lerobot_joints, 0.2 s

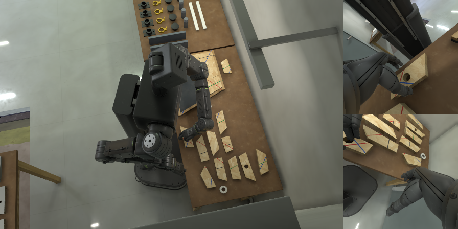R joints -60 4 -2 136 -1 -58 5, 130 -198 92, -32 0 -95, 95 0 -32, 81, tips 13 -10 103, 18 89 104, 3 90 105, -11 90 102, -24 88 86. L joints 23 24 -82 97 64 -74 -90, 172 13 38, 0 0 -100, 92 40 0, 63, tips 13 -1 104, 20 -77 106, 5 -77 105, -8 -34 56, -18 -33 50. Torso joints 928. Base. Camera 206 -498 1645, -9 37 -93, 99 16 -3
{"right_j1.pos": -59.9, "right_j2.pos": 4.0, "right_j3.pos": -2.0, "right_j4.pos": 136.0, "right_j5.pos": -1.4, "right_j6.pos": -57.8, "right_j7.pos": 5.2, "right_grip.pos": 100, "right_thumb_x.pos": 12.6, "right_thumb_y.pos": -10.4, "right_thumb_z.pos": 103.3, "right_index_x.pos": 17.7, "right_index_y.pos": 89.0, "right_index_z.pos": 104.3, "right_middle_x.pos": 3.3, "right_middle_y.pos": 89.7, "right_middle_z.pos": 105.3, "right_ring_x.pos": -10.5, "right_ring_y.pos": 90.0, "right_ring_z.pos": 102.2, "right_little_x.pos": -23.7, "right_little_y.pos": 87.9, "right_little_z.pos": 85.7, "left_j1.pos": 22.9, "left_j2.pos": 24.1, "left_j3.pos": -82.3, "left_j4.pos": 97.5, "left_j5.pos": 64.4, "left_j6.pos": -74.3, "left_j7.pos": -89.8, "left_grip.pos": 78, "left_thumb_x.pos": 12.5, "left_thumb_y.pos": -1.4, "left_thumb_z.pos": 104.3, "left_index_x.pos": 20.2, "left_index_y.pos": -77.2, "left_index_z.pos": 105.5, "left_middle_x.pos": 5.2, "left_middle_y.pos": -76.9, "left_middle_z.pos": 105.4, "left_ring_x.pos": -8.3, "left_ring_y.pos": -33.7, "left_ring_z.pos": 55.6, "left_little_x.pos": -18.1, "left_little_y.pos": -32.8, "left_little_z.pos": 49.9, "t1.pos": 928.1, "forward.pos": 0.0, "left.pos": 0.0, "turn_left.pos": 0.0}

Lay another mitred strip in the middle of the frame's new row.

{"right_j1.pos": -59.9, "right_j2.pos": 4.1, "right_j3.pos": -2.0, "right_j4.pos": 136.0, "right_j5.pos": -1.4, "right_j6.pos": -57.9, "right_j7.pos": 5.2, "right_grip.pos": 100, "right_thumb_x.pos": 12.5, "right_thumb_y.pos": -10.3, "right_thumb_z.pos": 103.3, "right_index_x.pos": 17.8, "right_index_y.pos": 89.0, "right_index_z.pos": 104.3, "right_middle_x.pos": 3.3, "right_middle_y.pos": 89.6, "right_middle_z.pos": 105.3, "right_ring_x.pos": -10.6, "right_ring_y.pos": 89.9, "right_ring_z.pos": 102.2, "right_little_x.pos": -23.7, "right_little_y.pos": 87.8, "right_little_z.pos": 85.8, "left_j1.pos": 23.7, "left_j2.pos": 23.4, "left_j3.pos": -84.1, "left_j4.pos": 95.1, "left_j5.pos": 65.1, "left_j6.pos": -72.8, "left_j7.pos": -90.8, "left_grip.pos": 70, "left_thumb_x.pos": 12.6, "left_thumb_y.pos": -6.4, "left_thumb_z.pos": 104.3, "left_index_x.pos": 20.2, "left_index_y.pos": -74.2, "left_index_z.pos": 105.5, "left_middle_x.pos": 5.2, "left_middle_y.pos": -72.9, "left_middle_z.pos": 105.4, "left_ring_x.pos": -8.4, "left_ring_y.pos": -34.1, "left_ring_z.pos": 55.0, "left_little_x.pos": -17.4, "left_little_y.pos": -32.9, "left_little_z.pos": 49.3, "t1.pos": 927.8, "forward.pos": 0.1, "left.pos": 0.0, "turn_left.pos": 0.0}
